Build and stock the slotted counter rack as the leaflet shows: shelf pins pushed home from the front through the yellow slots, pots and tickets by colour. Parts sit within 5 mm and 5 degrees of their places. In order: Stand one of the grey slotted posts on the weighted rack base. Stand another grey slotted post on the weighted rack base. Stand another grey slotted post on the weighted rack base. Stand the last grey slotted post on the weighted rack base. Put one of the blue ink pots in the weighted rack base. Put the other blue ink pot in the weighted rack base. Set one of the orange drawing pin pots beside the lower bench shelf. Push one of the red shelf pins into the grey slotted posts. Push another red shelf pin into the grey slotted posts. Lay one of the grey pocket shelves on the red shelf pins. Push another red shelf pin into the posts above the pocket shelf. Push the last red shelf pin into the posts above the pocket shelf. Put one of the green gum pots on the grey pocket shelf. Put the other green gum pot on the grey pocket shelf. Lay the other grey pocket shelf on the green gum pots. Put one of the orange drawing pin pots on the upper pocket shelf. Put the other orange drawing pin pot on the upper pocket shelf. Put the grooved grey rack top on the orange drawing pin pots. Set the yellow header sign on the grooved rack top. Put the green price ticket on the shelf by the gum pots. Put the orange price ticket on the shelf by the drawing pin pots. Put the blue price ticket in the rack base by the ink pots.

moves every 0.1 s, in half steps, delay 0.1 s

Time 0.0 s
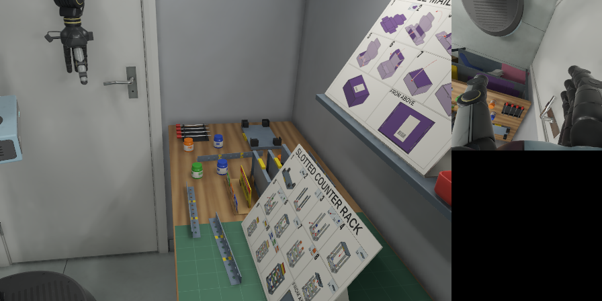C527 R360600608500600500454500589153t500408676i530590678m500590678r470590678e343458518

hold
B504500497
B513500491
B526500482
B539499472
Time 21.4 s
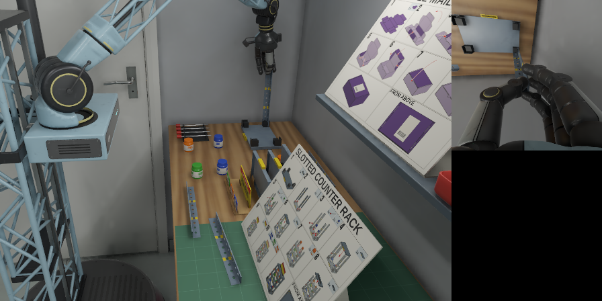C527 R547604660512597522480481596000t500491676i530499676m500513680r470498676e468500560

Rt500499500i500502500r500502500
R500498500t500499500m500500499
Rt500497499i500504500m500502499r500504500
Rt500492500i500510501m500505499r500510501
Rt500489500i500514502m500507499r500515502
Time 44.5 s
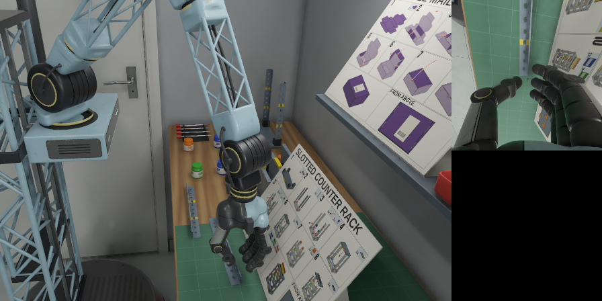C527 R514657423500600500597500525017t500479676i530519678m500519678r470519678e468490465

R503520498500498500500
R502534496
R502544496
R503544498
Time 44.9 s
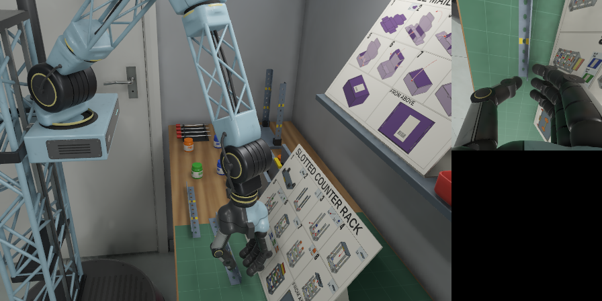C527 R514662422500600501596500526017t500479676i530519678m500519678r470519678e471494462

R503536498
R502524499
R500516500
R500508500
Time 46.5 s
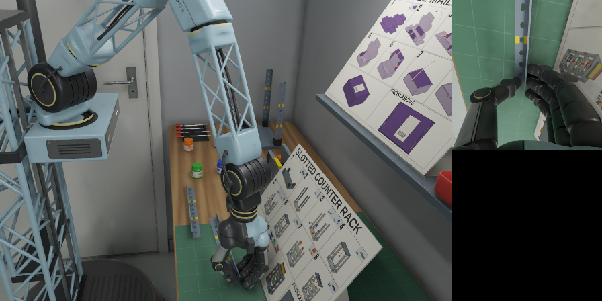C527 R515669422500600500596500526007t500479675i530509678m500509678r470508678e474498459

hold
Rt500499501i500500501m500500501r500500501
Rt500498501r500502501
Rt500501500i500499500m500499500r500501500
Rt500505499i500497499m500497499r500497499
hold
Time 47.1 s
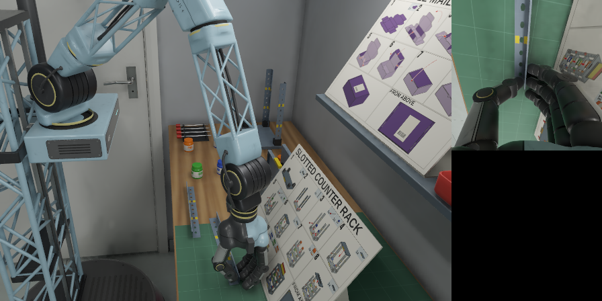C527 R515669422500600500596500526001t500483675i530508678m500508678r470507678e474498459

Rt500499501i500499500m500499500r500501501
Rt500501499i500498499m500498499r500501500
Rt500503499i500497499m500497499r500500499
Rt500504498
Ri500497499m500497499r500499500
R500496500
R498488501r500499500
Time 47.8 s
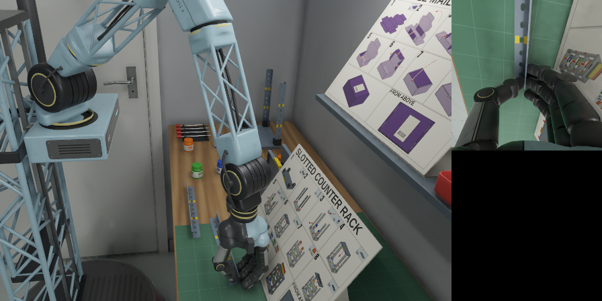C527 R515669422500600500597500526000t500484675i530508678m500507678r470505677e474498459

R498474504
R498456508
R497432514499498498500
R491410523501498497500
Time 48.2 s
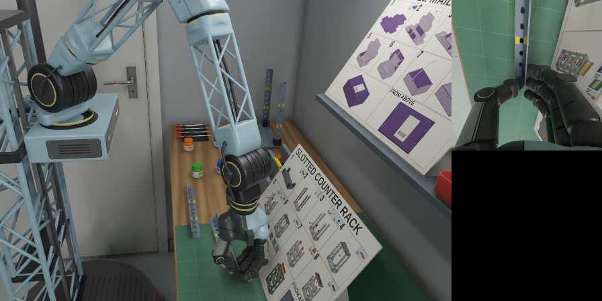C527 R515663423501600500597499526000t500485675i530508678m500507678r470505677e472495461

R488396535501500494500
R486390543503500493500
R484392554504500492500
R481398564504500492500e413430557
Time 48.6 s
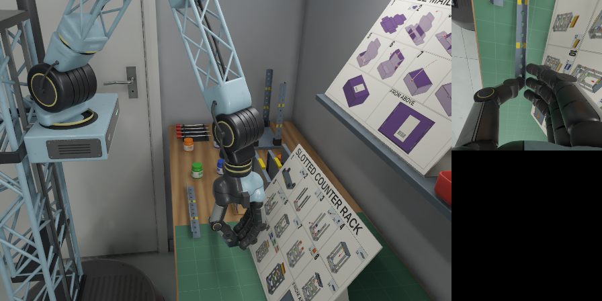C527 R512639432506600501596494527000t500485675i530506678m500507678r470505677e454476472

R479408572504500492500m500496498e413436561
R478418578504500492500
R477426583503500491500
R472432591503500491500
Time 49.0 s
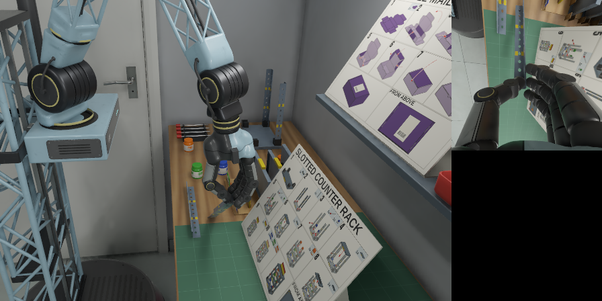C527 R508622447513599503596487526000t500485674i530505677m500507678r470505677e436464484

R472440601504500492500
R469450608504500495500
R470462610504500495500
R470472610t500502500
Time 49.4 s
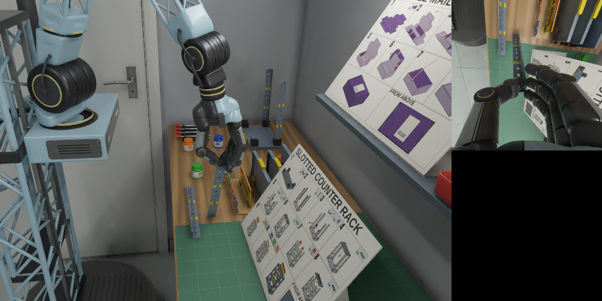C527 R502611469518598504595481526000t500485674i530505677m500507678r470505677e417457495

R472482598
R479490579
R485496553t500503499
R492498532i500499500
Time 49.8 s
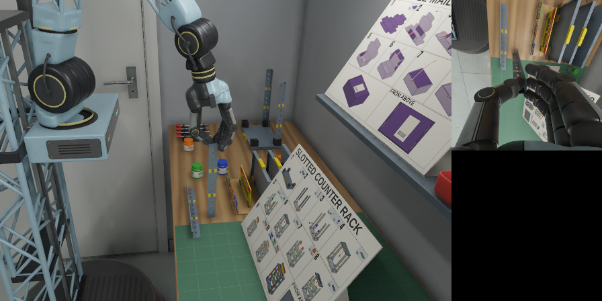C527 R497608485519598504595481526000t500485675i530505677m500507678r470505677e408455500

R496500515
R500500507
hold
Rm500495498
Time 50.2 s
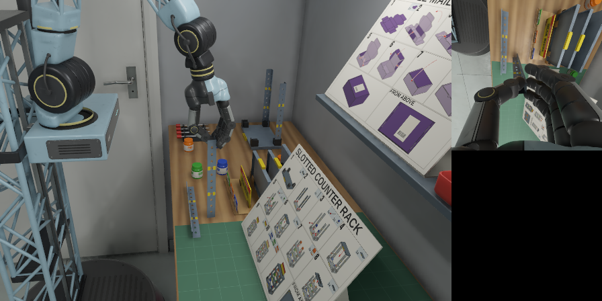C527 R496608487518598505595481526000t500485675i530504677m500507678r470505677e407455500

hold
Rt500508497i500497499m500493497r500496499
R500498500t500516493i500493497m500489495r500492497
Rt500520491i500491496m500486494r500491496
R500494500t500518491m500485493
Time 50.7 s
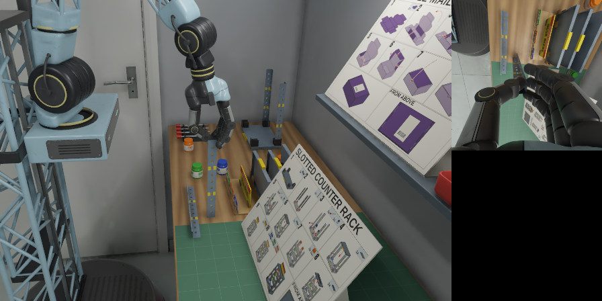C527 R496608487518598505595481526000t500488674i530500675m500508678r470500675e407455500

R500490500t500517492i500496498m500482492r500496498
R500484500i500497499m500480491r500497499
R501476509500502500500
R505468521500508500500
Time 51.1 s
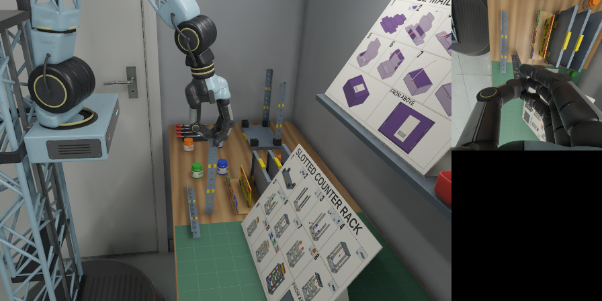C527 R496606487518598505595481526000t500490674i530494673m500509679r470494673e404454501

R513462537501514502500
R518456551501520504500
R525454565501526504500
R527456579501532504500
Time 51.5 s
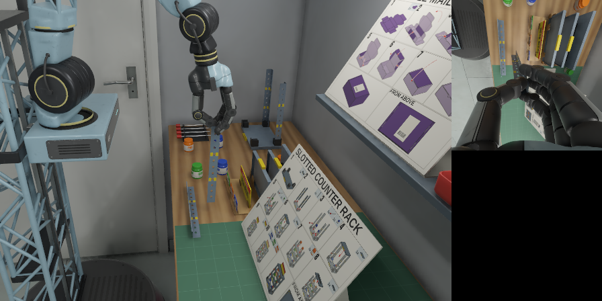C527 R499598496517598503597482515000t500490674i530493673m500509679r470494672e400454503

R532456590501536504500
R536456599501540504500
R537456605501542504500
R538454610501544504500m500478490
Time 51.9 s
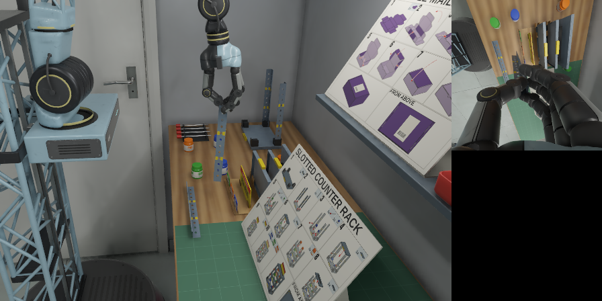C527 R505589515515599499598485489000t500490674i530493673m500509679r470493672e402454505

R539454611501546504500
R538460610501546504500
R537470608499544503500
R541482610498544501500
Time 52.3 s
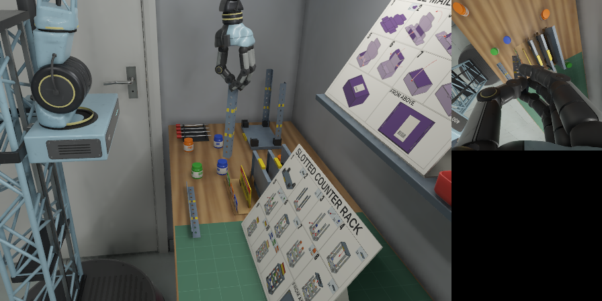C527 R512582534511599495592488462000t500490674i530493673m500509679r470493672e408455508

R541494615498546501500
R542508619498546501500
R542520619498546501500
R540530616497546499500
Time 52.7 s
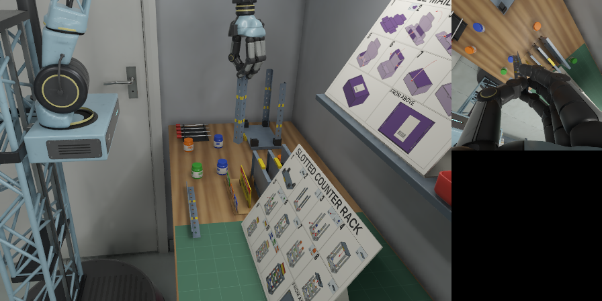C527 R521580560507599489573488432000t500490674i530493673m500509679r470493672e428461519

R539534611496544498500
R539536611496544498500
R539536614496544498500t500515493
R538536610496542498500
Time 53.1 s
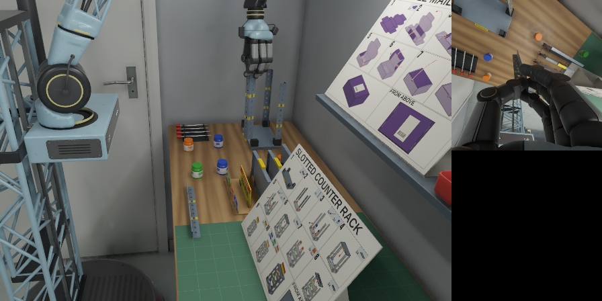C527 R529588584503599485547485413000t500490674i530493673m500509679r470493672e444471535

R534534600495538496500
R528526580498532497500m500477489r500499500
R520518561498524497500
R514510539501516497500
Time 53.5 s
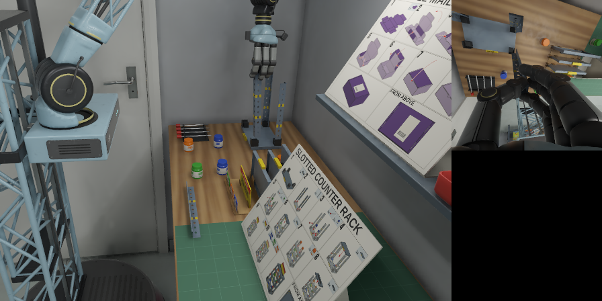C527 R535594603499598481523482405000t500490674i530493673m500509679r470493672e453482549

R508508526501510497500
R505504511
R502500503500502500500
hold
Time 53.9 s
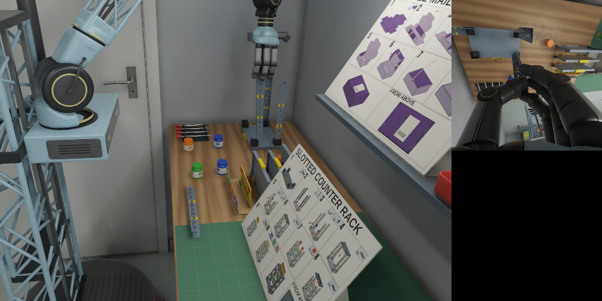C527 R537596608499598481517481403000t500490674i530493673m500509679r470493672e455484552

hold
R500498500
R503498501499500503500
R506496501499500506500
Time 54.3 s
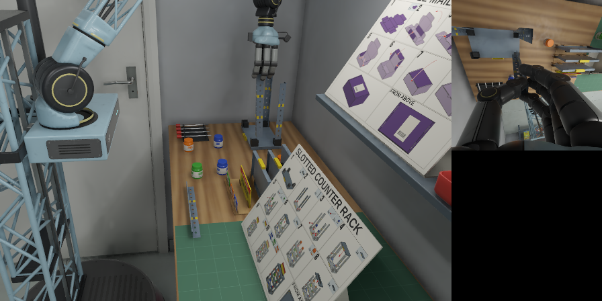C527 R537596608499598480517481403000t500490674i530493673m500509679r470493672e455484552

R506498501497500509500i500499500m500476489
R506498501497500509500
R506498501497500509500
R506496501497500507500
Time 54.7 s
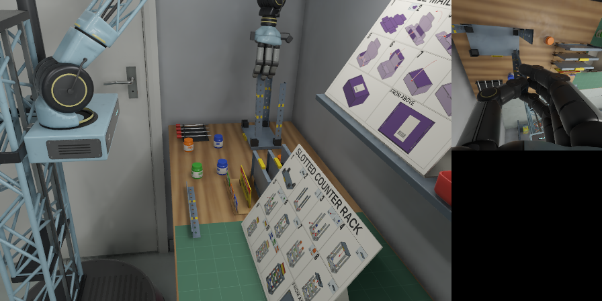C527 R538595608493597479518480404000t500490674i530493673m500509679r470493672e459488554

R504498499498500504500
hold
Rm500475488r500499500
hold
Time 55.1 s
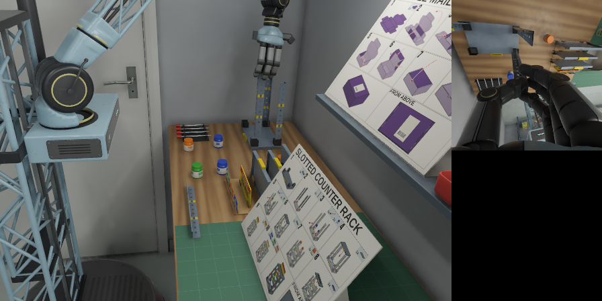C527 R539595608491597477518479404000t500490674i530492673m500509679r470493672e460489554

hold
hold
R500502500
R499506498
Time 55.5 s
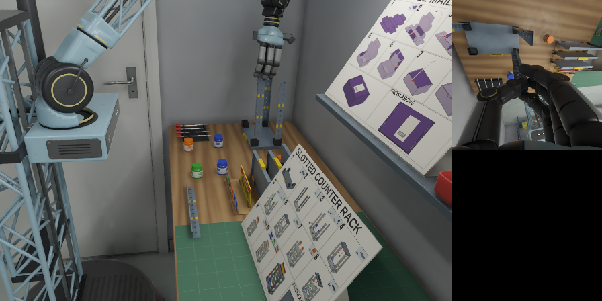C527 R539595608491597477518479404000t500489674i530492673m500509679r470492673e460489554

R499508498
R499510498501498502500
R498512497
R498514497
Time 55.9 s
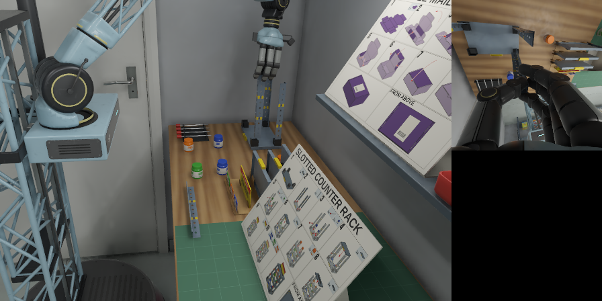C527 R538597608490597478519480404000t500489674i530492673m500509679r470492673e461490554

R499510498
R499506498
R500506500
Rt500515493m500474487
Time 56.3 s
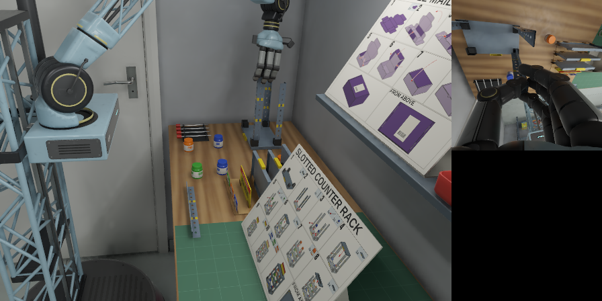C527 R538599607490597478519480404000t500490674i530492673m500509679r470492672e461490554

R500506500
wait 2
R499504498
R497500495
R493498490
R490496485
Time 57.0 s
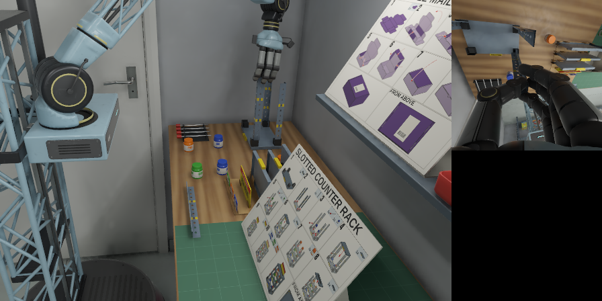C527 R538599607490597478519480404000t500489674i530492673m500508679r470492672e460489554

R488496482
R487498480
R489502483
R494506492
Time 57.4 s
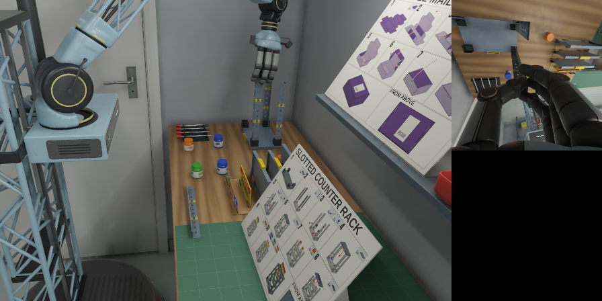C527 R535599603490597478519480404000t500489675i530492673m500508679r470492672e458486552

R502506503
R506508513498498501500
R508506516
R509502513
